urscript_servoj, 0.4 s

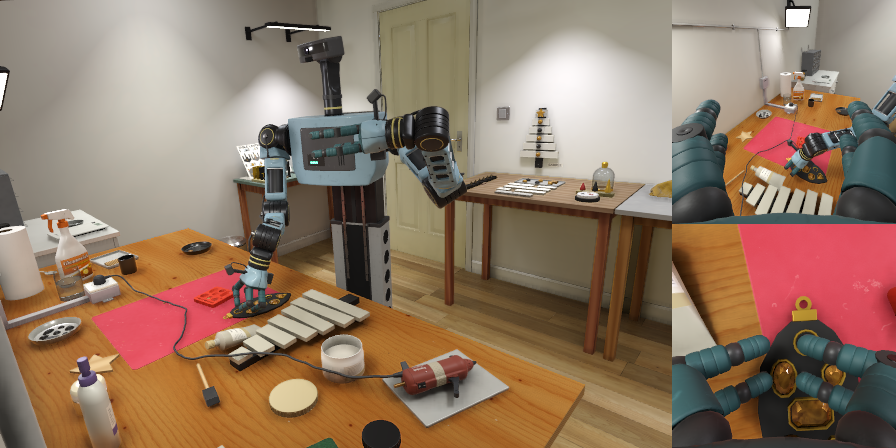R joints 19 -7 -29 78 -20 -86 151, 531 -84 14, 37 -23 -90, -53 -85 0, 20, tips 19 -18 109, 19 18 109, -19 18 109, -19 -18 109. L joints 49 41 -5 80 -57 89 -143, 529 228 481, 13 -99 -7, -99 -12 -3, 112, tips 19 66 131, 19 -66 131, -19 -66 131, -19 66 131. Torso joints 755. Base. Camera 1319 653 568, -84 -45 -29, -45 89 -7
servoj([0.3357, -0.1301, -0.5096, 1.3599, -0.3453, -1.4929, 2.6421]) # right
rq_move(209) # right
set_thumb([0.019, -0.018, 0.109]) # right
set_index([0.019, 0.018, 0.109]) # right
set_middle([-0.019, 0.018, 0.109]) # right
set_ring([-0.019, -0.018, 0.109]) # right
servoj([0.8562, 0.7080, -0.0875, 1.3993, -0.9928, 1.5606, -2.4984]) # left
rq_move(0) # left
set_thumb([0.019, 0.066, 0.131]) # left
set_index([0.019, -0.066, 0.131]) # left
set_middle([-0.019, -0.066, 0.131]) # left
set_ring([-0.019, 0.066, 0.131]) # left
set_torso([0.755])
set_base([0.000, 0.000, 0.0000])

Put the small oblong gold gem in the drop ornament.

servoj([0.3389, -0.1330, -0.5050, 1.4184, -0.3458, -1.5504, 2.6172]) # right
rq_move(210) # right
set_index([0.019, 0.017, 0.109]) # right
set_ring([-0.019, -0.019, 0.109]) # right
set_base([0.000, 0.000, 0.0003])
